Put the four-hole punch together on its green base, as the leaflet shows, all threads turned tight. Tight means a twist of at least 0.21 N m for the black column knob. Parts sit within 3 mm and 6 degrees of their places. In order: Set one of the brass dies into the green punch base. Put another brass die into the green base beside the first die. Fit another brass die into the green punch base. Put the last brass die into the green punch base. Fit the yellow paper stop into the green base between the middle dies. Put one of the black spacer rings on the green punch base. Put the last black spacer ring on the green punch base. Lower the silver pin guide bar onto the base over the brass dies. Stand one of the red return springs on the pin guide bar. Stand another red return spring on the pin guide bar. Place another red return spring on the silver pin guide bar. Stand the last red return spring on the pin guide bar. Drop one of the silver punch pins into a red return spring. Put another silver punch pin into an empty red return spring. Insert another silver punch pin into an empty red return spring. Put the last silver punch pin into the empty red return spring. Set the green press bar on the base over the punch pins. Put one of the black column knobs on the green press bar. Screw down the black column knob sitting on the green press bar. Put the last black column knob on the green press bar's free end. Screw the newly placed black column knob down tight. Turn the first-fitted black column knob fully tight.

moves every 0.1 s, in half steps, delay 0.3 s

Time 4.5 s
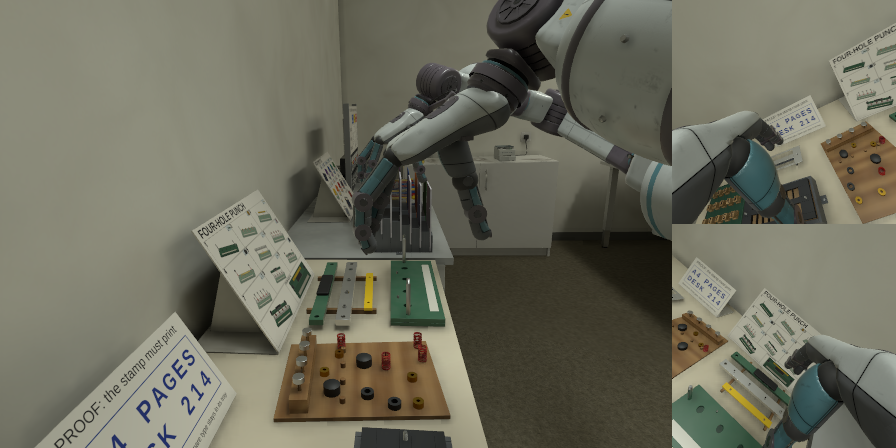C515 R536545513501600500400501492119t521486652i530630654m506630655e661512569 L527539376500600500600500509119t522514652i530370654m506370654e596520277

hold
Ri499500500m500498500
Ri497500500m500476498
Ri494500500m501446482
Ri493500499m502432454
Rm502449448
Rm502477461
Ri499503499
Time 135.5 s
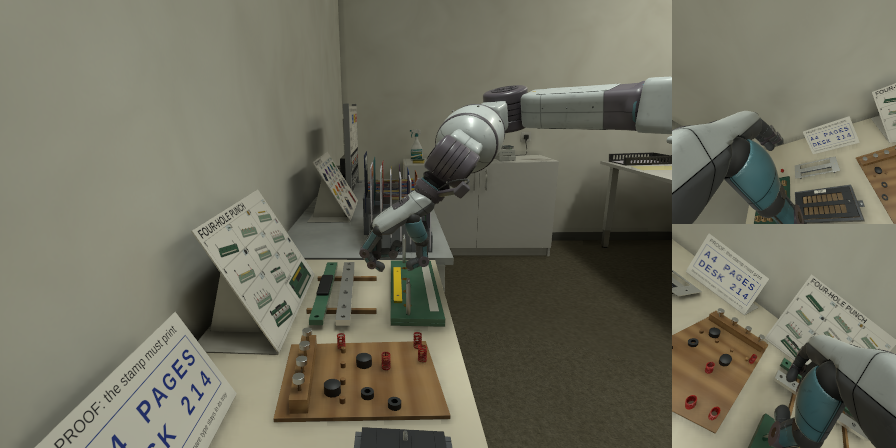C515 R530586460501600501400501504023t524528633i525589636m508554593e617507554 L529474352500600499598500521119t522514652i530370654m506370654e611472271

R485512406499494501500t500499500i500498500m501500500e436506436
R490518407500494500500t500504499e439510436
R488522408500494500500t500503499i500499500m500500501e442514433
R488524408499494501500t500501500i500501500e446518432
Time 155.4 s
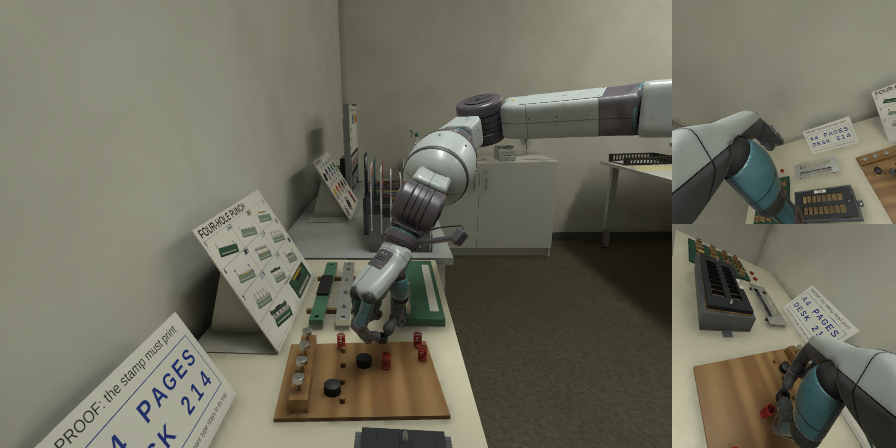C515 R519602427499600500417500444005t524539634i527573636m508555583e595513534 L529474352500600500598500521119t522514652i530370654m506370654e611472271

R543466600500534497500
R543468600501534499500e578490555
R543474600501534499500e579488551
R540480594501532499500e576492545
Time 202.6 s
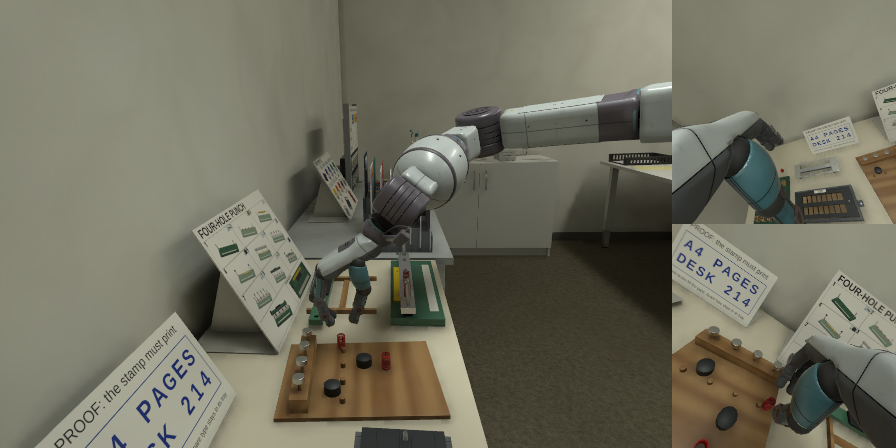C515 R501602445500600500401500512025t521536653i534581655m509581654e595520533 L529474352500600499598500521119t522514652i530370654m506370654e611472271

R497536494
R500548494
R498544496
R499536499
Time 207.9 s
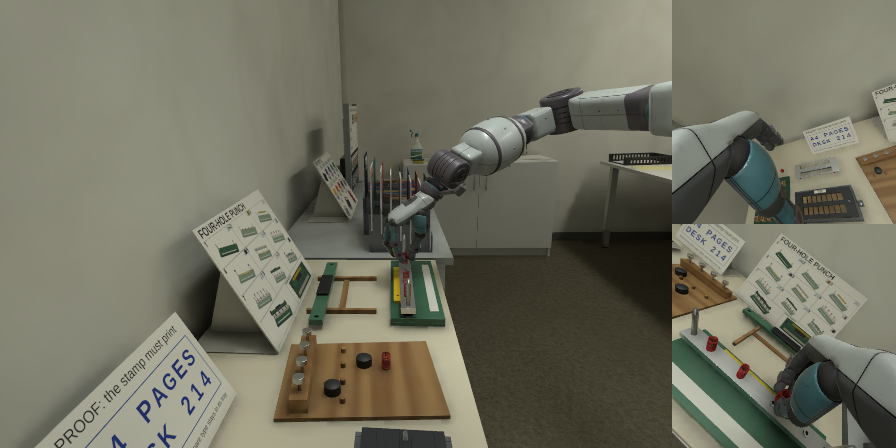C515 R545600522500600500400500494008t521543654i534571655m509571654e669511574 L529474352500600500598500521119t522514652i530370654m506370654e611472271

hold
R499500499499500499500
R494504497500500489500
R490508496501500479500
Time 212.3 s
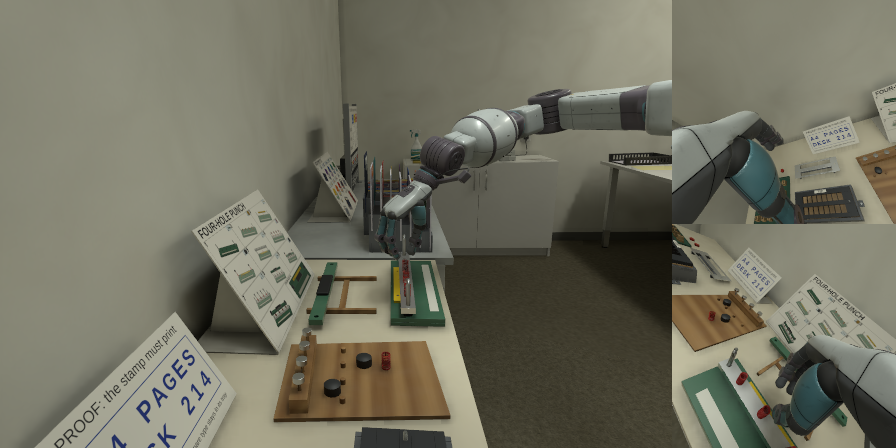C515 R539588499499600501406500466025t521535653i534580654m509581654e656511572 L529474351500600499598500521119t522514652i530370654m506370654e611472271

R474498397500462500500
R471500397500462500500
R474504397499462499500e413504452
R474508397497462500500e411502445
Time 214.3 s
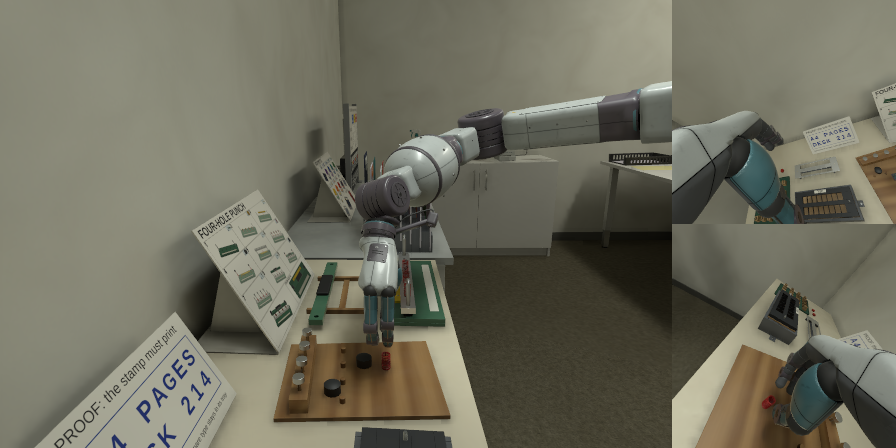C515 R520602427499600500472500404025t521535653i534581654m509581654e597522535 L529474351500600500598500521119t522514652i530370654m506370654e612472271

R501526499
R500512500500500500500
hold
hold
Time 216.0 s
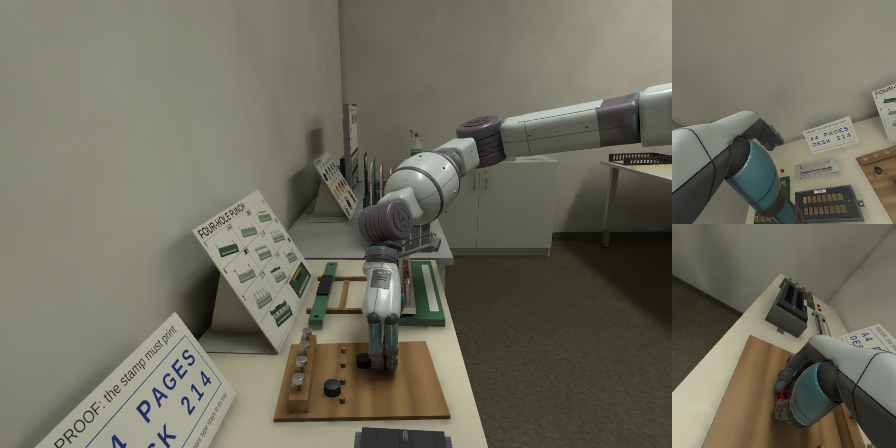C515 R521614426500600500472500404010t522542653i534573654m510571655e596527533 L529474352500600500598500521119t522514652i530370654m506370654e611472271

Ri500496500
Ri500496500
Rt500502500i499500500m500499500
Rt501504499i500500499m500498499
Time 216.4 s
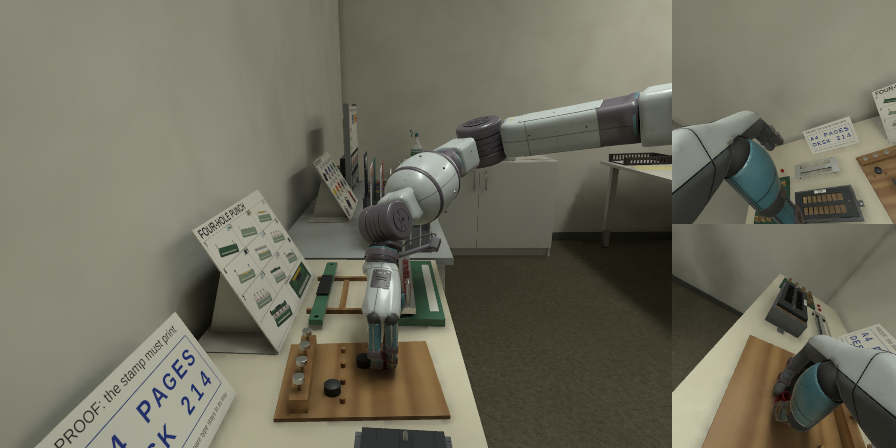C515 R521614426500600500472500404011t521540653i534569654m509573654e596527533 L529474352500600500598500521119t522514652i530370654m506370654e611472271

hold
Rm500498499
Rt500502500i500499500
hold
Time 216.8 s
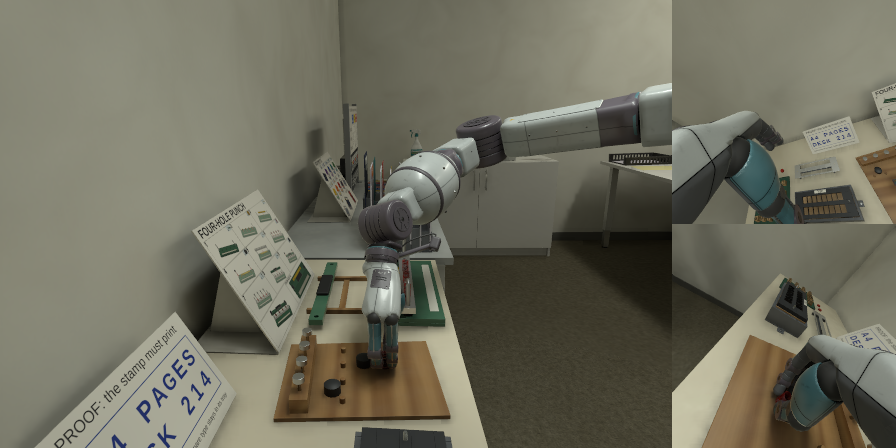C515 R521614426500600500472500404009t521540653i533567654m509573654e596527533 L529474352500600500598500521119t522514652i530370654m506370654e611472271

hold
hold
R500484500
R500466503
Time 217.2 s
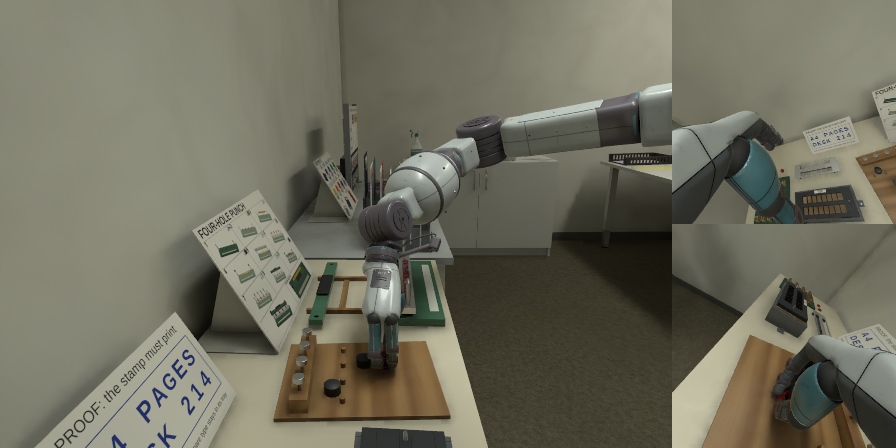C515 R521614426500600500472500404008t522541653i534567654m509572654e596527533 L529474352500600500598500521119t522514652i530370654m506370654e611472271

R502448510500502500500
R505440518500506500500
R508436532500510500500e525464532
R511442546500514500500e533462540
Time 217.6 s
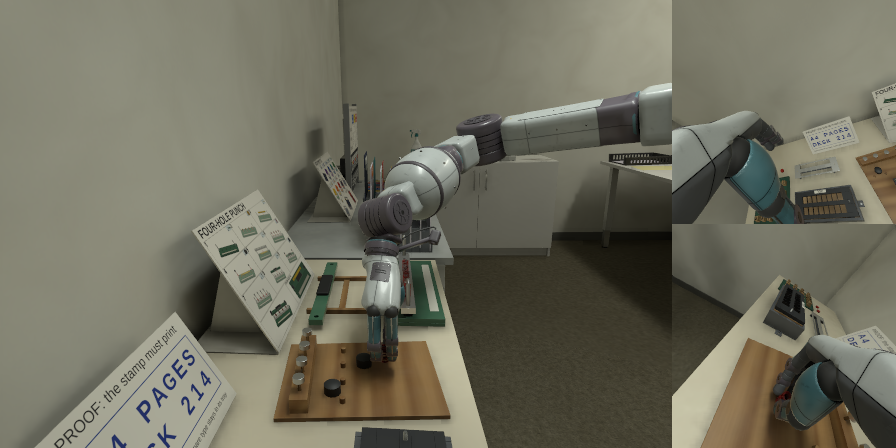C515 R521609426500600500472500404008t522541653i534567654m509572654e596525534 L529474351500600500598500521119t522514652i530370654m506370654e611472271

R512450556500518500500t499503499e542468546
R514460563500520497500t499504499i499498500m500498500e548474549
R514464569499520499500
R517472572500520500500m500497499
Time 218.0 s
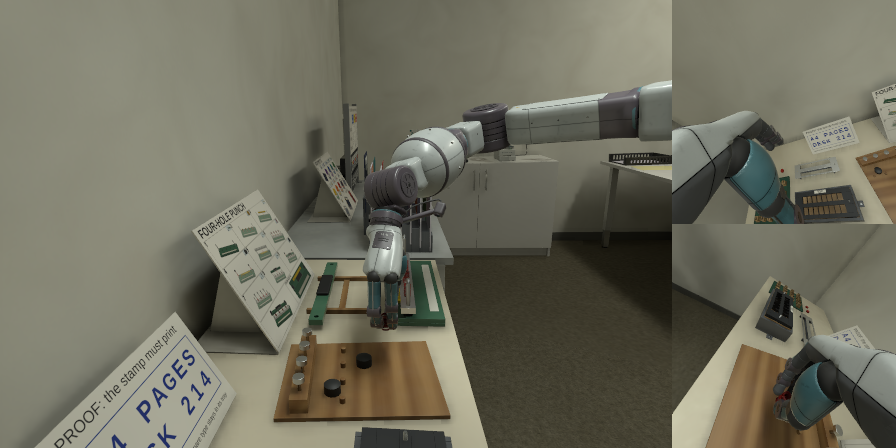C515 R523596434499600500463500407008t522541653i534567654m509572654e601518541 L529474351500600500598500521119t522514652i530370654m506370654e612472271

R516478573500522500500t500504499
R516482573501522499500
R517486575501522499500e559486540
R514488575500522500500e560486538
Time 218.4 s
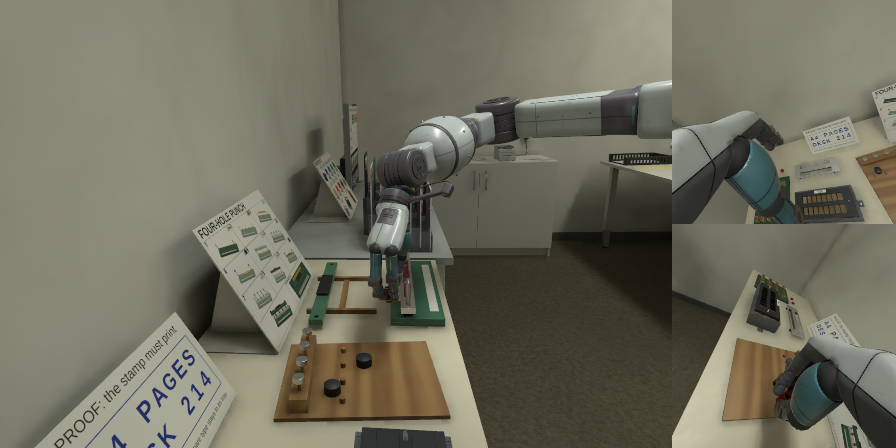C515 R526589449499600500450500413007t521542653i533567655m509572655e613514551 L529474352500600500598500521119t522514652i530370654m506370654e611472271

R517490575500524500500e559488534
R516494576501524499500
R516494576500522500500
R516496576500522500500
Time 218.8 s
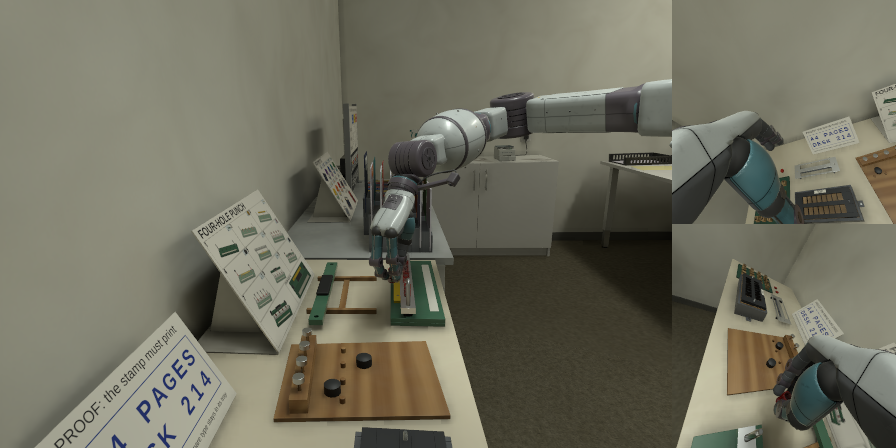C515 R529586464500600500436500423007t521542653i533567655m509572654e626512559 L529474352500600500598500521119t522514652i530370654m506370654e611472271

R517498577500522500500
R517500575501524499500
R517502575501524499500
R516502576500522500500
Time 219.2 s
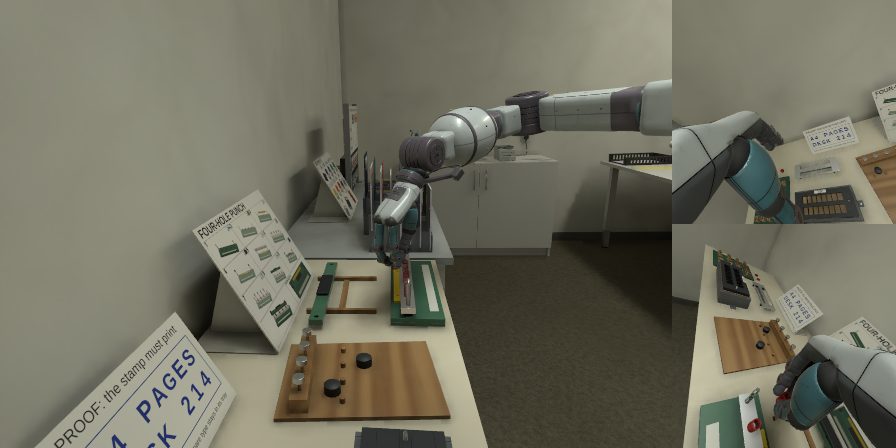C515 R533585479500600500425500433007t521542653i533567655m509572654e639511566 L529474352500600500598500521119t522514652i530370654m506370654e611472271

R517504577500522500500
R517506577500524500500
R517508575500524500500
R516508576501522501500
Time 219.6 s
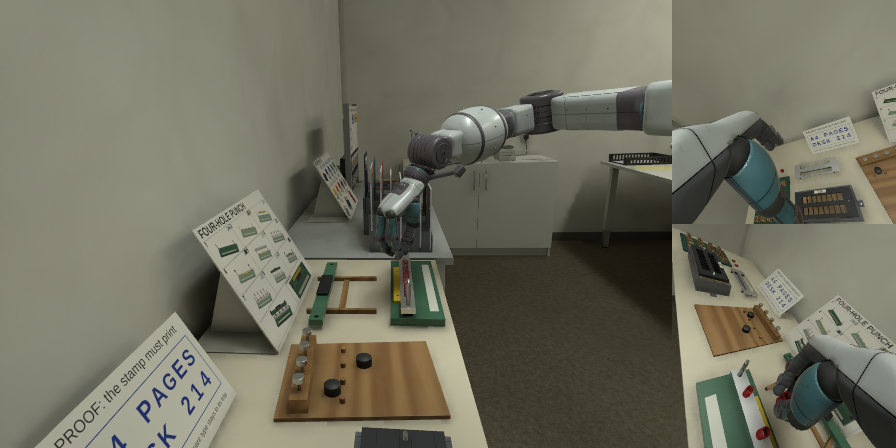C515 R537586497500600500414500449007t521542653i533567655m509572654e651511571 L529474351500600500598500521119t522514652i530370654m506370654e611472271

R516510576503522500500
R516512576501524499500
R516514573500524500500
R516516573500522500500
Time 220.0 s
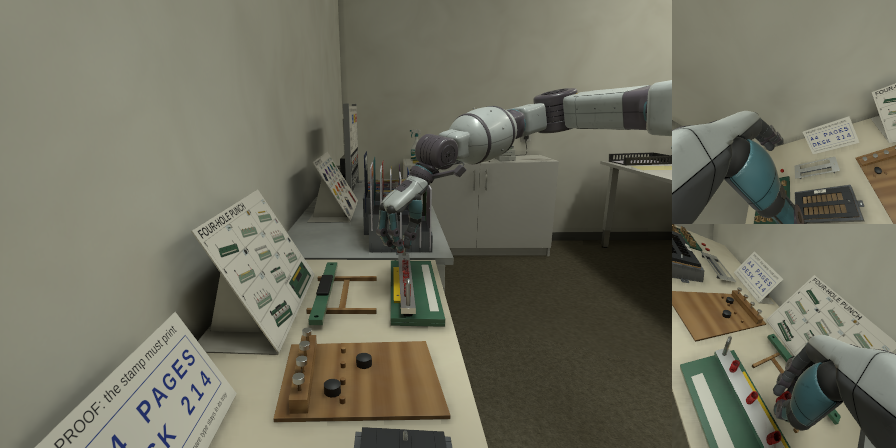C515 R541587513500600500407500464007t521542653i533567655m509572654e663510573 L529474352500600500598500521119t522514652i530370654m506370654e611472271

R517522575500522500500
R516524570501522501500
R513530562501520501500
R511534552500516500500
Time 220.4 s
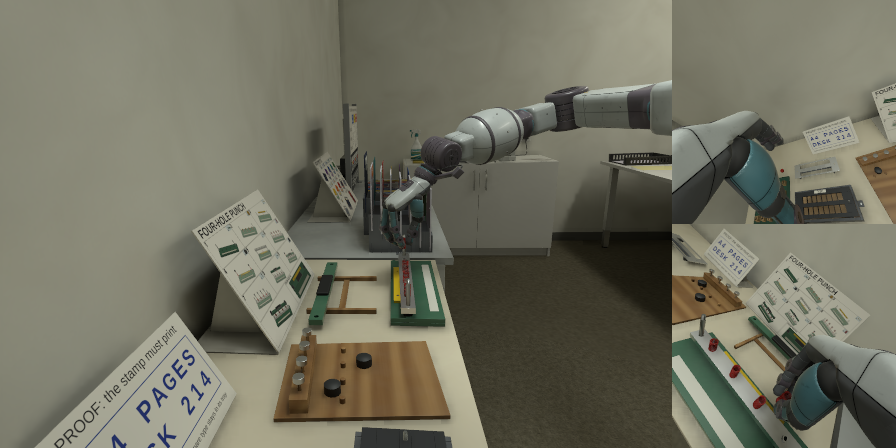C515 R544590528500600500402500480007t521542653i533567655m509572654e672509575 L529474352500600500598500521119t522514652i530370654m506370654e611472271

R506534531
R503530511
R500518503
R500506500
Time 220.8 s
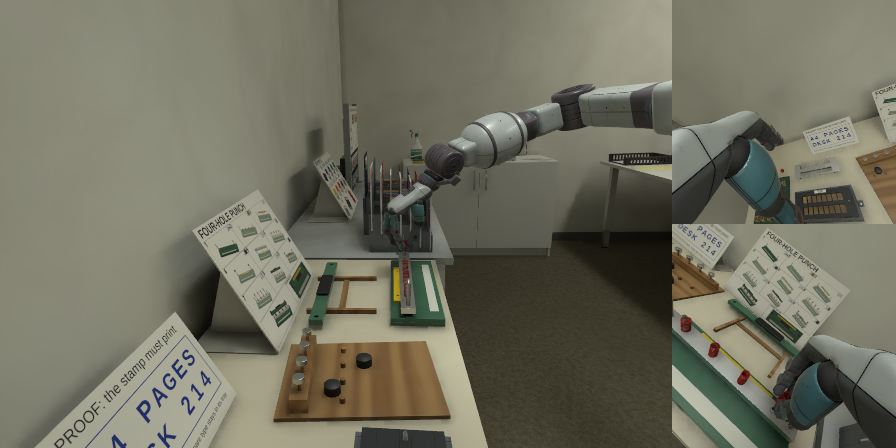C515 R547597541500600500400500494007t521542653i533566655m509572654e677509575 L529474352500600500598500521119t522514652i530370654m506370654e611472271

hold
hold
R499500501501502499500
R493504499501502490500
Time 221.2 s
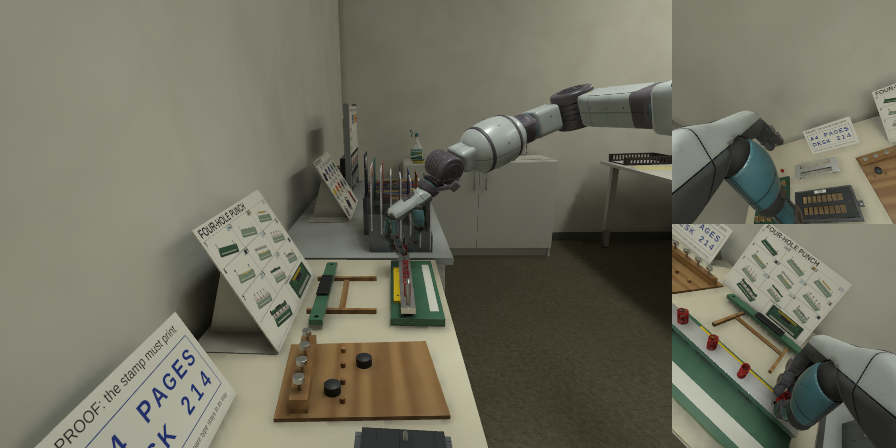C515 R547600541500600500400500493007t521542653i533566655m509572654e677509575 L529474352500600500598500521119t522514652i530370654m506370654e611472271

R490506496501500479500
R487508493501500473500
R487510493504500473500
R491510495502500480500
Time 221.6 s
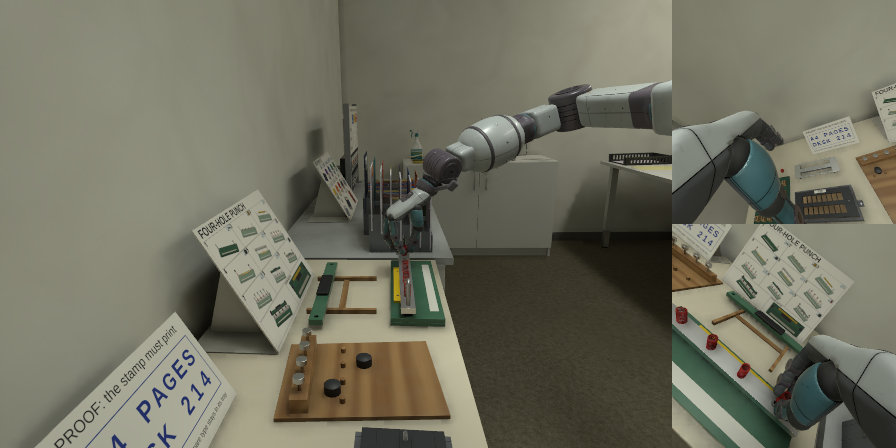C515 R547600541505600500400505494007t521542653i533566655m509572654e675509575 L529474352500600499598500521119t522514652i530370654m506370654e611472271

R499508499
R503504503
R507502501
R508502500500500508500
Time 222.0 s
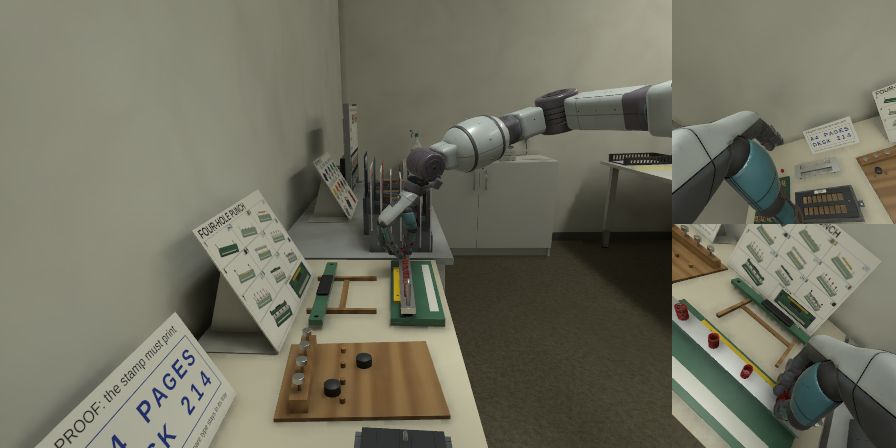C515 R545603540521598501402521494007t521542653i533566655m509572654e665511574 L528474351500600499598500521119t522514652i530370654m506370654e611472271

R510504501499500521500
R510504501498500528500
R511504500498500528500
R508502500498500520500e535500504 Le499500499
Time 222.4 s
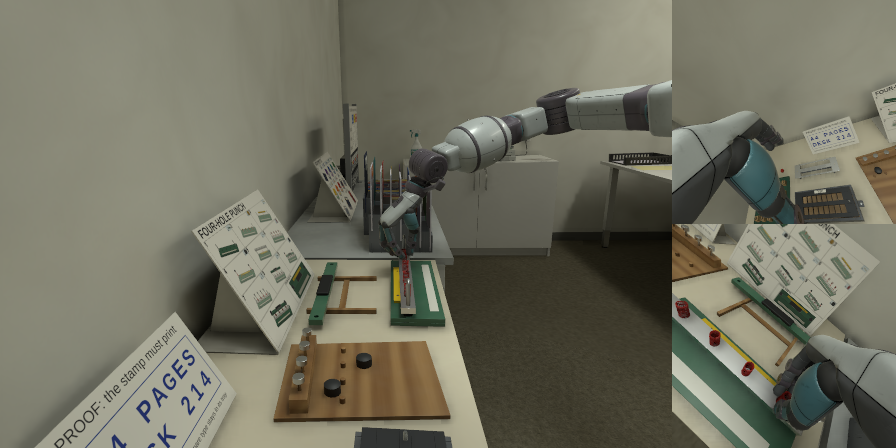C515 R546603540517599502402517494007t521542653i533566655m509572654e666511574 L529474352500600500598500521119t522514652i530370654m506370654e611472271

hold
hold
hold
Rt501504499
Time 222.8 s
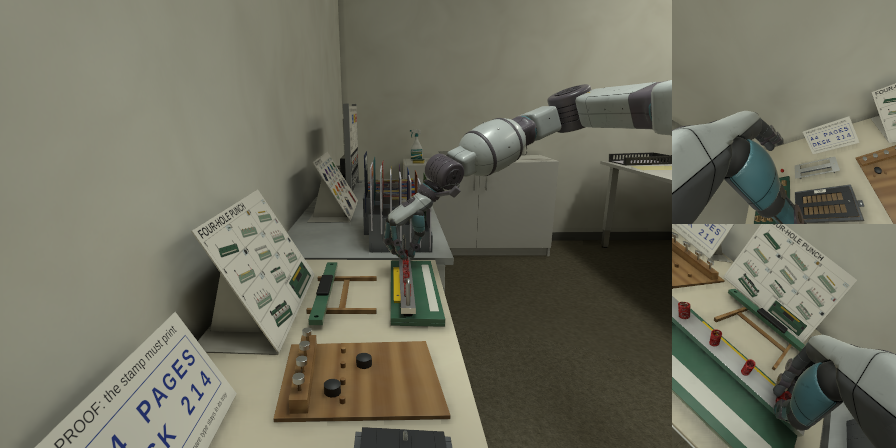C515 R548603540501600501400501494007t521542653i533566655m509572654e675509575 L529474352500600500598500521119t522514652i530370654m506370654e611472271

Rt500502500i500499500m500499500
Rt500499500i500501500m500501500
hold
Rt500499500i500501500m500501500
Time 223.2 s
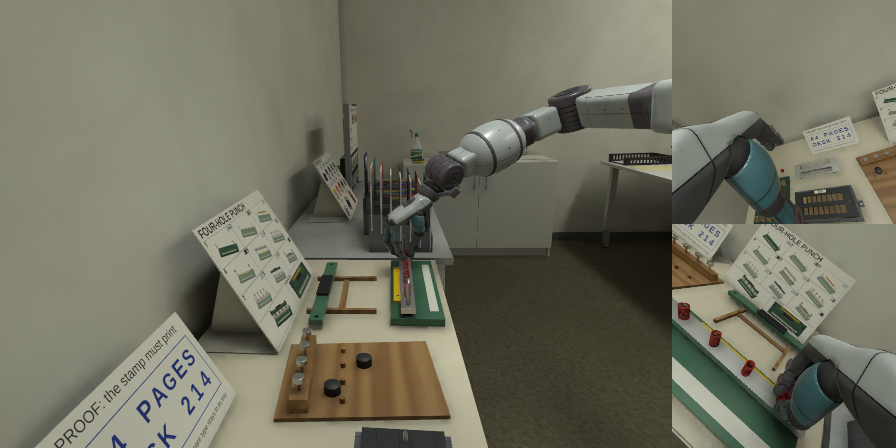C515 R547604540500600500400500494007t521542653i533566655m509572654e676510575 L529474351500600500598500521119t522514652i530370654m506370654e611472271

Rt500499500i500502500m500501500
Rt500498500i500503500m500502500
Rt500497500i500503500m500503500
Ri500503500
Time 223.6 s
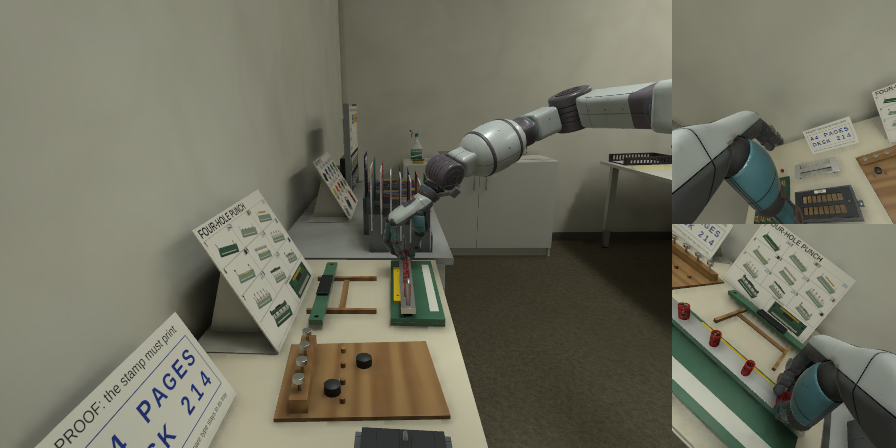C515 R547604540500600500400500494010t521540653i533568655m509573655e676510575 L529474352500600500598500521119t522514652i530370654m506370654e611472271

Rt500499500i500506500
Rt501501500i500506500
Rt501502500
hold
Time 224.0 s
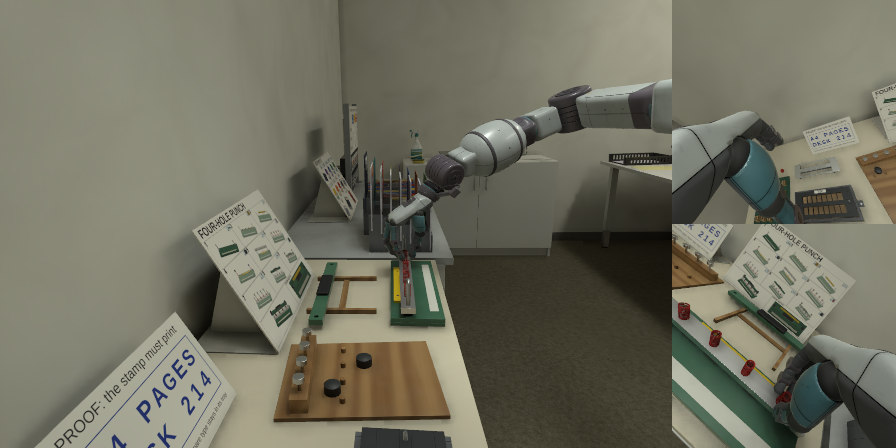C515 R548604540500600500400500494016t521537653i533571655m509576655e676510575 L529474352500600500598500521119t522514652i530370654m506370654e611472271

hold
R500492500
R500486500
R500482500
R500484500
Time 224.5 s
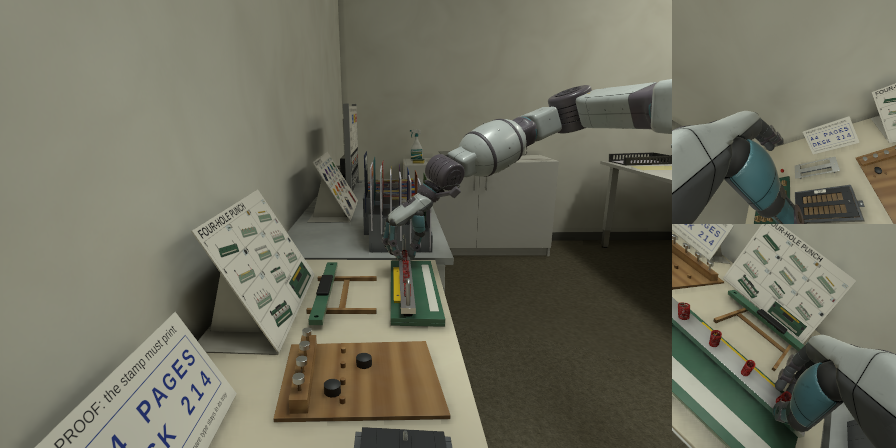C515 R548604540500600500400500494017t521539653i533576655m509576655e676510575 L529474352500600500598500521119t522514652i530370654m506370654e611472271

R500488500
hold
hold
hold
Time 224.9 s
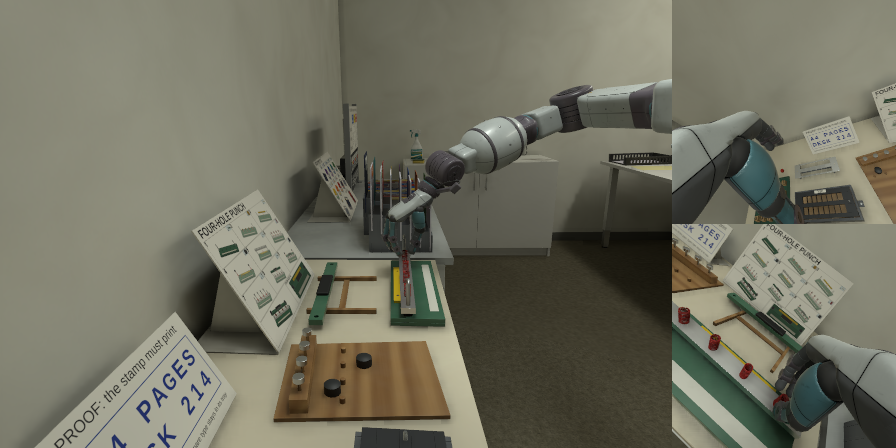C515 R548601540500600500400500494017t521539653i533576655m509576655e677510575 L529474352500600500598500521119t522514652i530370654m506370654e611472271

Rt500499501i500503501m500499499
Rt499488502i499516503m499492493
Rt500471503i498535503m498478471
Rt500455499i491543499m499479452
Rt501462498i492535496m500487453
Rt501473496i493521495m501500468
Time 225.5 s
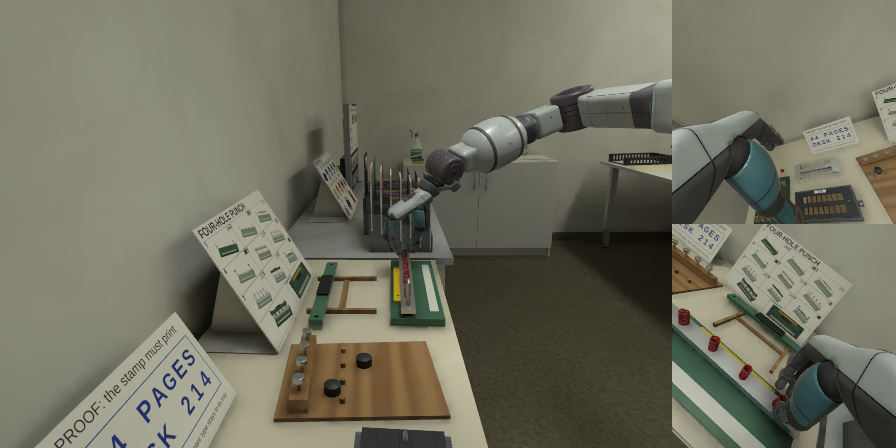C515 R548600540500600500400500494020t521537654i533581656m509574653e677510575 L529474352500600500598500521119t522514652i530370654m506370654e611472271

Rt500487497i495509497m501501485
hold
hold
R494484492t500505501i499497501m500500499
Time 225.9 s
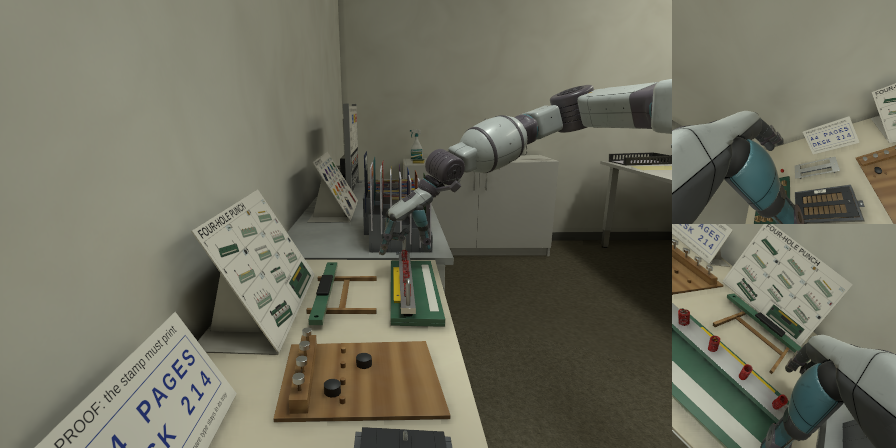C515 R547600540500600500400500494078t522492653i525626654m508554600e677510575 L529474352500600500598500521119t522514652i530370654m506370654e611472271

R488468480t500509502i500494502
R474466458t500511501i500491502
R461476437t500511500i500489501
R453486425500500503500t500510500i500489500
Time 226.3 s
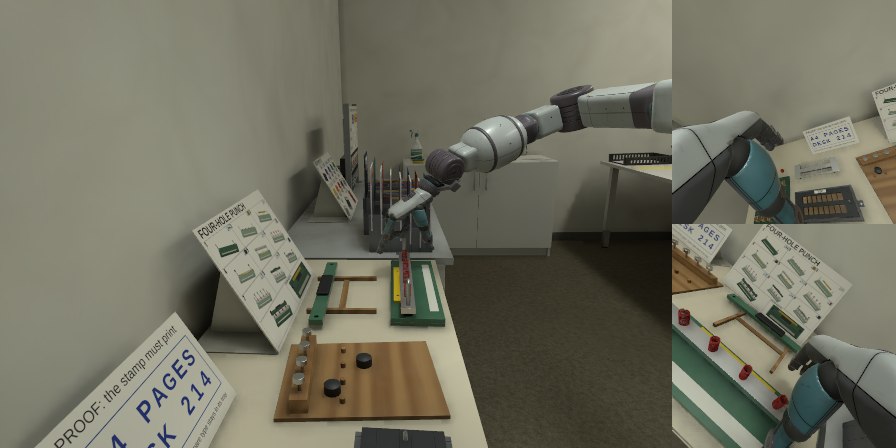C515 R547599540500600500400500494084t521487652i521629653m508554593e677509575 L529474352500600500598500521119t522514652i530370654m506370654e611472271

R452492423t500510500i500490500
R453492425t500510500i500490500
R453492425t500511500i500490500
R453494425t500511500i500490500
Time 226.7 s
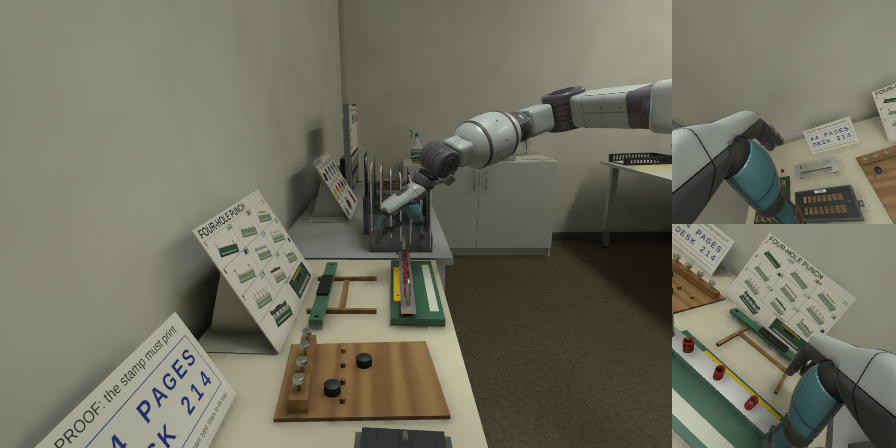C515 R540594528500600500400500494063t522501653i522616655m508554593e668510574 L529474351500600499598500521119t522514652i530370654m506370654e611472271

R452494423t500510500i500490500
R453494425t500509500i500490500
R453496425t500509500i501489500e424502472
R453496425t500509500i501489500e424500469
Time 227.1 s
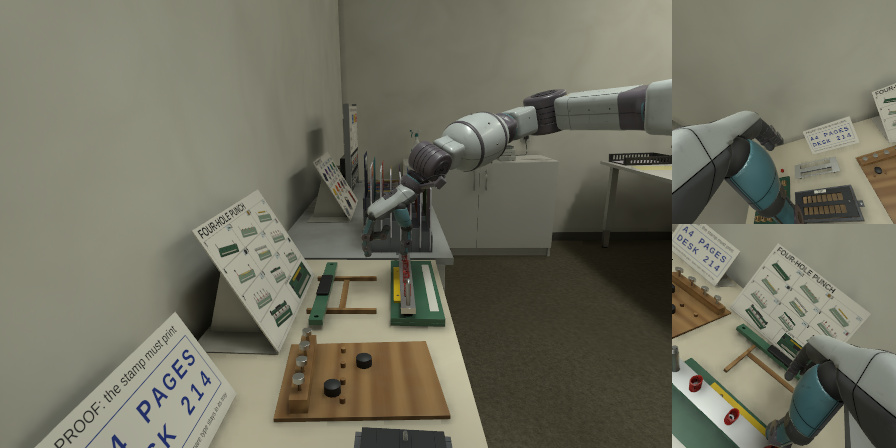C515 R530592512499600500400499494045t522513653i522603655m508554593e653511571 L529474352500600499598500521119t522514652i530370654m506370654e611472271

R453494425500498503500t500509500i500494500e427500466
R452494426t500503500i500494500
R453498425t500503500
R455500423t500500499
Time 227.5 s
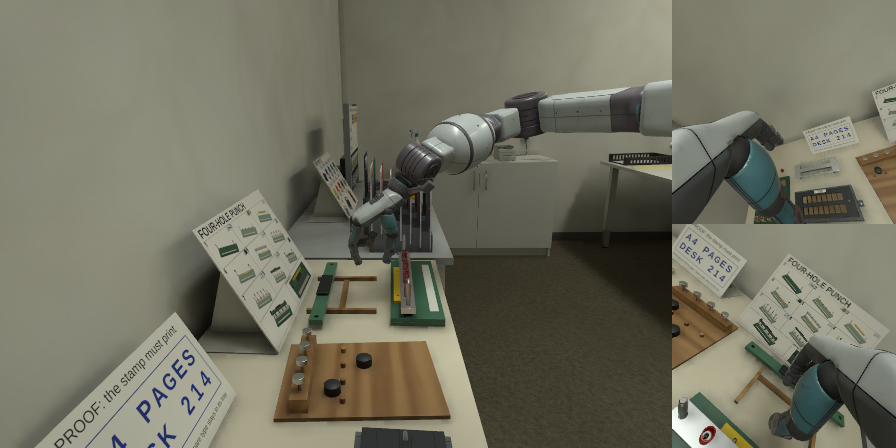C515 R519591497499600500400499494028t522524654i522591655m508554593e637512565 L529475352501600499598500521119t522514652i530370654m506370654e611473272

R453498425t500505499i501494499m500500497
R453498425500500503500t500502500i500499500m501500500
R453500425t500502500i500497499m500500499e434500450
R453500425i500502500m500500502
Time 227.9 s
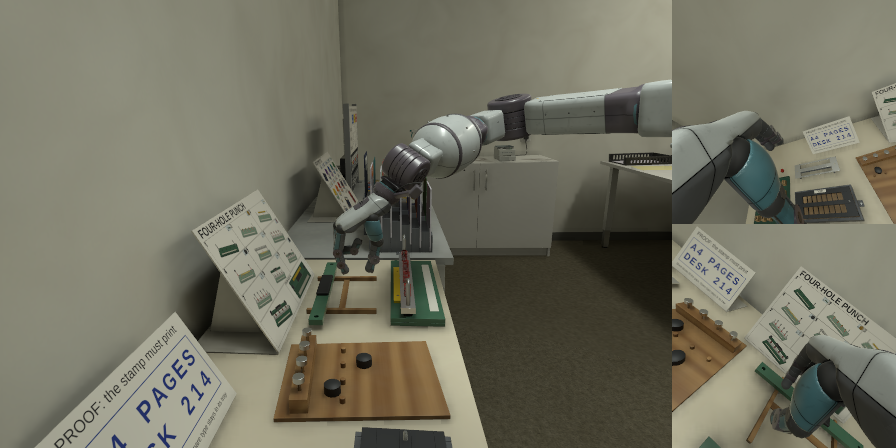C515 R509591481499600500400499494020t521529653i523585655m508554593e622513557 L529474352500600499598500521119t522514652i530370654m506370654e611472271

R452500423
R452500423
R453504425
R453506427500502503500e446506437
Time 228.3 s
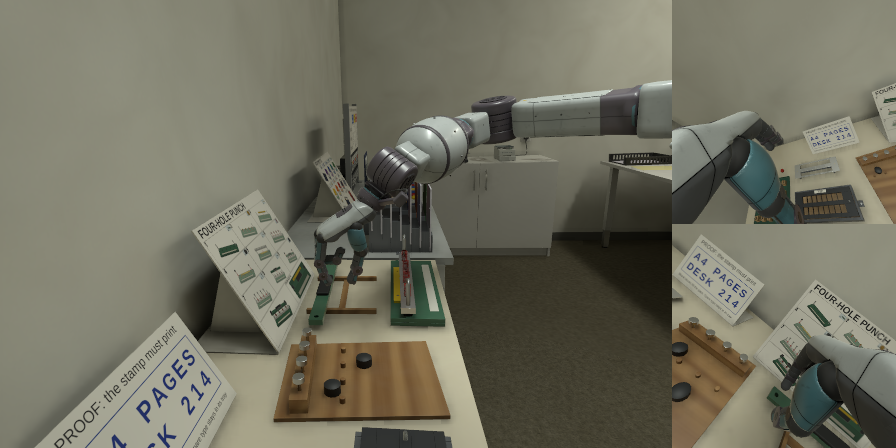C515 R499591465498600500400498494016t522532653i523582654m509554592e607514547 L529474352500600499598500521119t522514652i530370654m506370654e611473272

R455508429e449504437
R465514444e462508450
R481526465e478516471
R491516486e493508490
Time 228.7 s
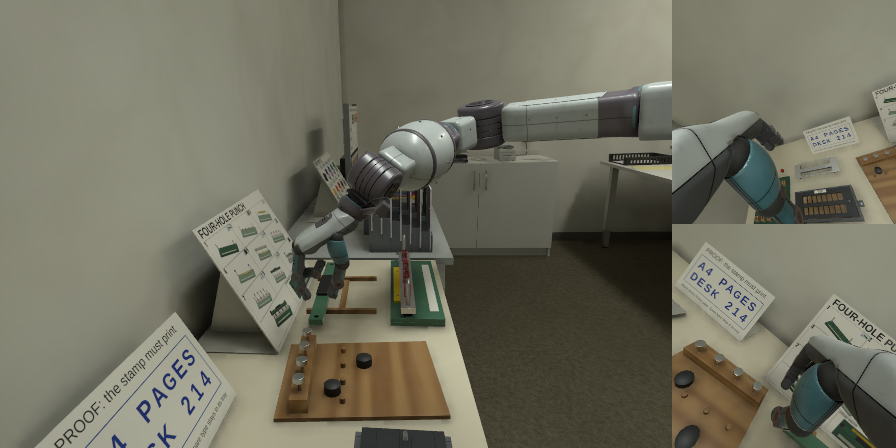C515 R489591449498600500400498494017t522532653i523584655m509554593e595516534 L529474352500600499598500521119t522514652i530370654m506370654e611472271

hold
R500498500
hold
hold
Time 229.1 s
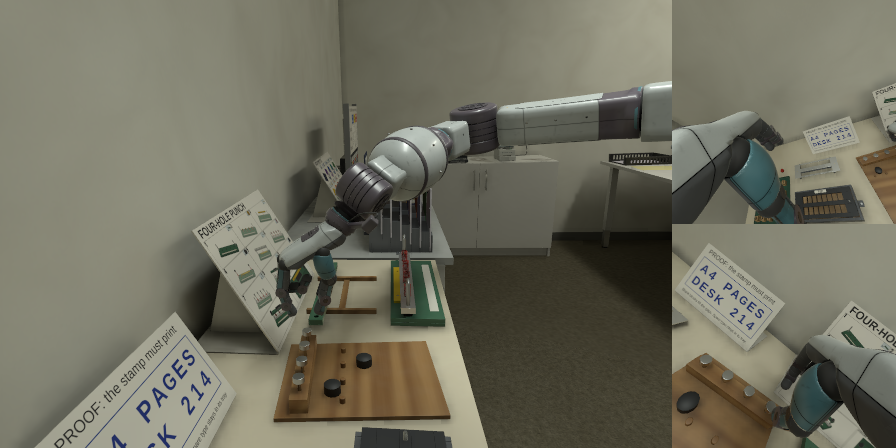C515 R483595441497600500400497495017t522532653i523584655m509554593e588518526 L529475351501600500598500521119t522514652i530370654m506370654e611473271

hold
R500518503
R502534504
R502544504
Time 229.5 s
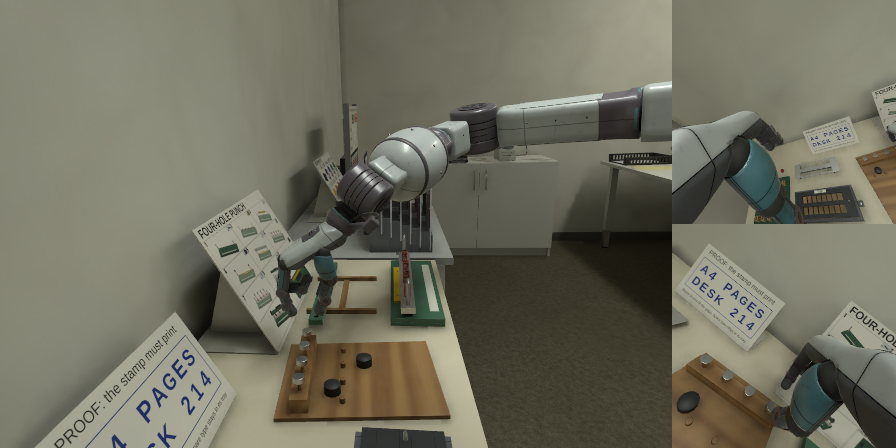C515 R483595441497600500400497494017t522532653i523584655m509554593e589518526 L529474352500600500598500521119t522514652i530370654m506370654e611473272

R501542501
R500536500
R500526500e500506497
R501514501
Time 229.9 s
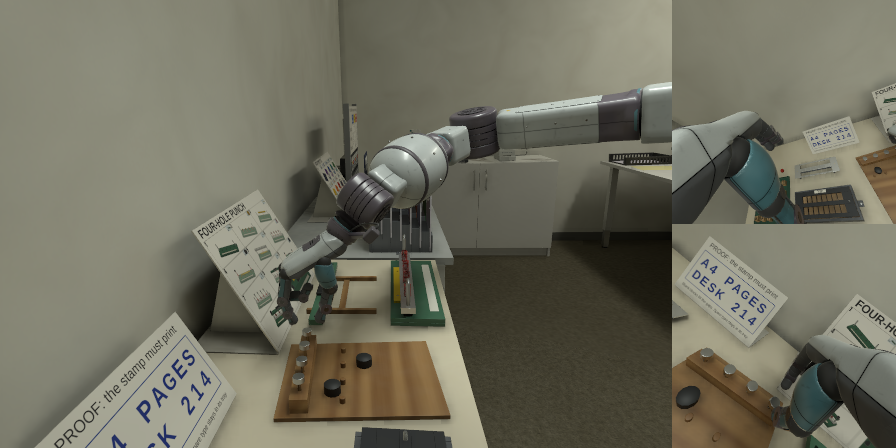C515 R483601441497600500400497494017t522532653i523584655m509554593e589521525 L529474352500600500598500521119t522514652i530370654m506370654e611473271

hold
R500500500
Rt500501500i500499500
Rt500504500i500496500
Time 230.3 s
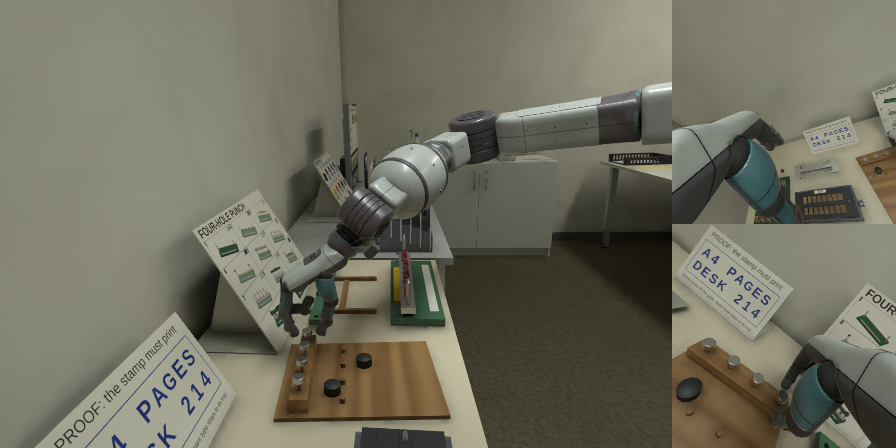C515 R484606441497600500400497494017t522532653i523584655m509554593e588523525 L529474352500600500598500521119t522514652i530370654m506370654e611472271

hold
Rt500504500i500496500
Rt499503500i500496500
Rt499503500i500496500
Rt500503500i501496500
